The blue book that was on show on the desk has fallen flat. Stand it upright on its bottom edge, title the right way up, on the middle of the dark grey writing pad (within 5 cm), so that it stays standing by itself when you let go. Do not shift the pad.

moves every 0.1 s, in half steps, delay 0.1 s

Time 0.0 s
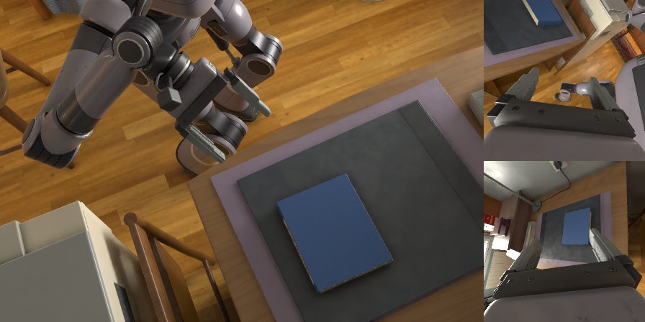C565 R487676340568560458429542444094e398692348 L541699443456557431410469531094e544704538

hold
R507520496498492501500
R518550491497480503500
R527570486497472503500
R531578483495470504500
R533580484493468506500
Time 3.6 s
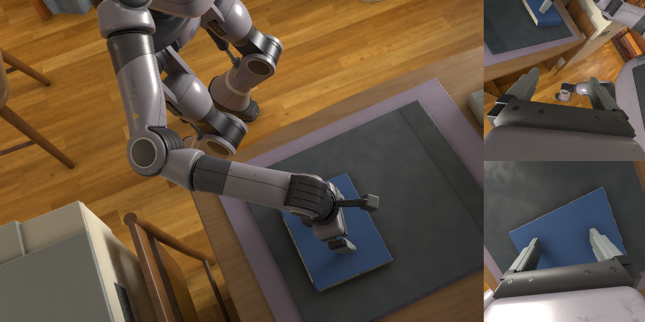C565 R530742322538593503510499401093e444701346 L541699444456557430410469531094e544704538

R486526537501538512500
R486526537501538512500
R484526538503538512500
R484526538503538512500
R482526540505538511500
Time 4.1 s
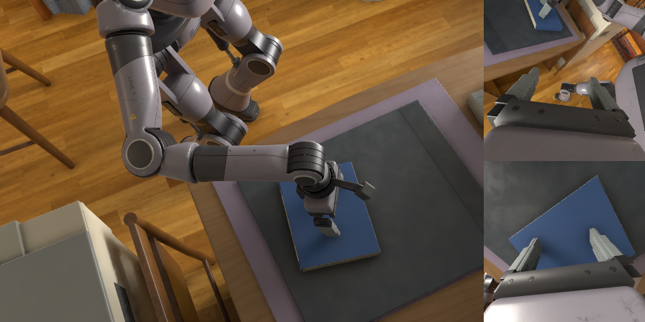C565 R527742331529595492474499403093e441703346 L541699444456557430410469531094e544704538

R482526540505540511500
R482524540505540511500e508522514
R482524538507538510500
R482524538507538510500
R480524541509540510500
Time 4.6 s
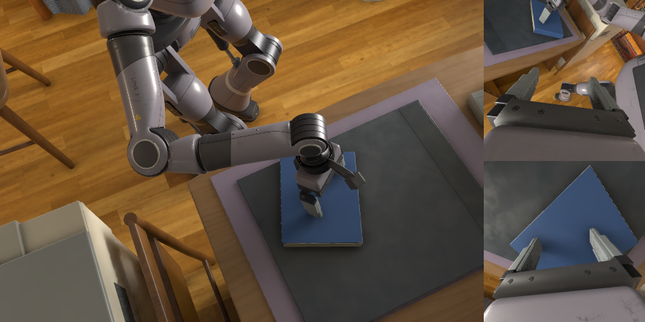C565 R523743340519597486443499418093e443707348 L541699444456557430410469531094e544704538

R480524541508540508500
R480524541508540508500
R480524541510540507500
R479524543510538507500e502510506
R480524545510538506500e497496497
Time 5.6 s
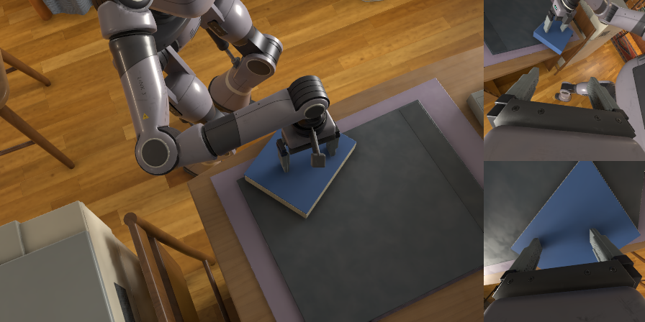C565 R514744361502599490403500474094e445706349 L541699444456557430410469531094e544704538

R479524552498536494500e489502497
R481526549498536492500e487502497
R480526545500536494500
R486526546505532496500
R489526541507528496500e495512505
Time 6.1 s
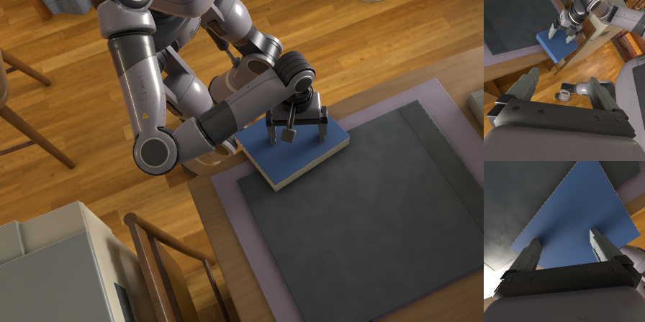C565 R509744372504599488400505505094e444706348 L541699444456557430410469531094e544704538

R493524527505516496500
hold
hold
hold
R502504506504498501474e498490492
R505486511506498498500e507478490
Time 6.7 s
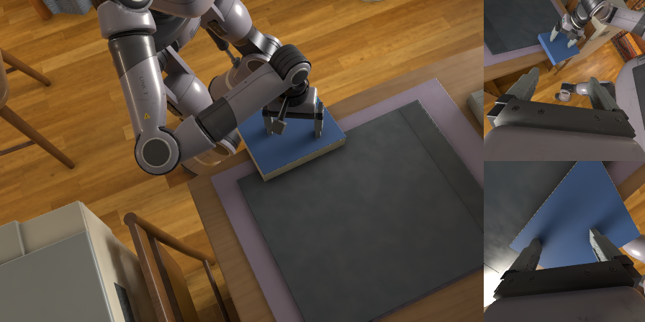C565 R508745376505599489401506515094e445706348 L541699443456557430410469531094e544704538

R527466530509496489500e520486498
R548456551515492481500e532498510
R555460563519492478500e533506514
R551468564522492475500
R540474559523492471500
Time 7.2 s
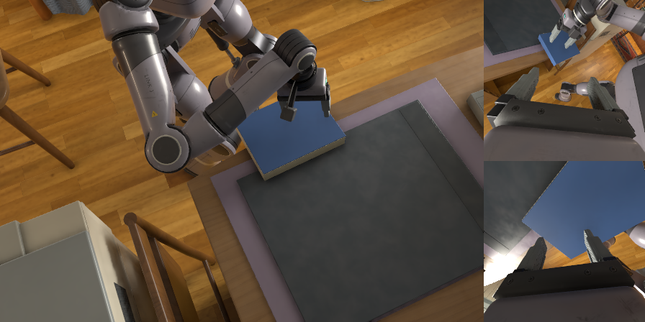C565 R519736388519598502402518511068e452706350 L541699443456557431410469531094e544704538

R527482553523494471500
R517490545523496471500
R506496538523496471500e452530505
R497502532522498469500
R489506526522502469500
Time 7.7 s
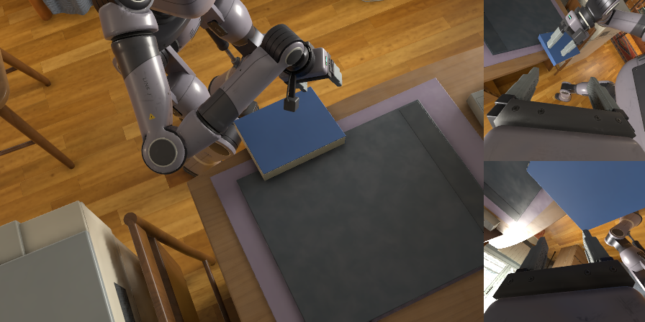C565 R524733401545586523410543512068e442712351 L541699443456557431410469531094e544704538

R480510518522504469500
R472514512522506469500
R464518506520510469500
R458520499518512470500
R455522494515514473500
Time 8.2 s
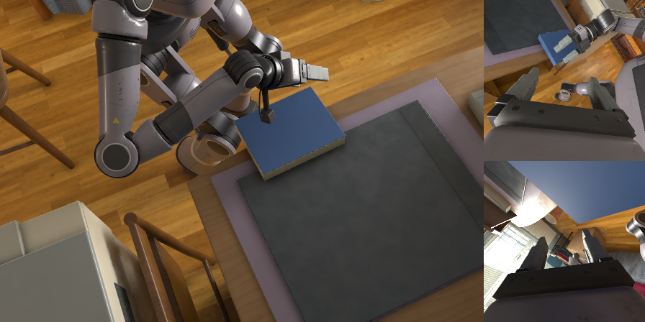C565 R518736404567566534426562525068e420712351 L541699443456557431410469531094e544704538

R454522490512516476500
R455524488508518477500
R454524484504518478500
R453524480501520481500
R449528475496524480500
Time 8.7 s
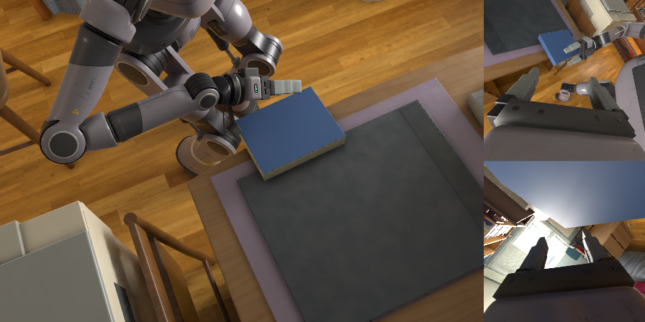C565 R505742402586543527449575542068e388709364 L541699443456557431410469531094e544704538

R446530472494528479500
R448528469489530482500
R456524469485530483500
R463520471481530485500
R468516474478528488500
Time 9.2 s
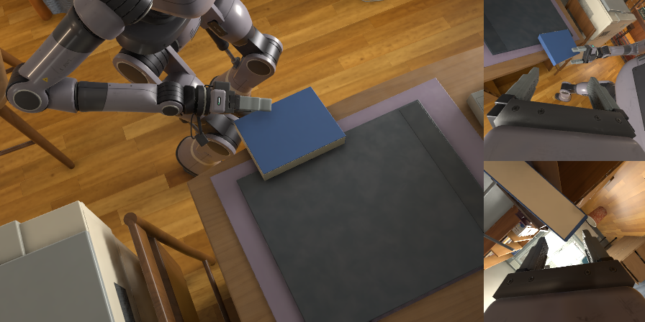C565 R493748395596528503473586544068e371711393 L541699443456557431410469531094e544704538

R475512478476526488500
R480510481476526488500
R485508483474524489500
R489506484472522489500e516514556
R496504485471520492500e520518542
